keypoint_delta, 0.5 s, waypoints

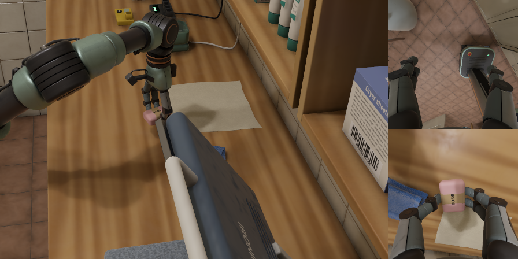R -66 853 1196, -2 100 -1, -46 0 89, 39, tips 0 -29 145, 12 27 147, -12 28 146. L -813 899 1531, 0 100 0, 84 0 -55, 126, tips 0 75 145, 12 -74 147, -12 -74 147. Camera 917, 2 60 80, 100 -3 0

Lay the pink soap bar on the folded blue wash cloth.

R593487402463499512518498496t500514496i500490497m500491497 L500500499501500501501499501
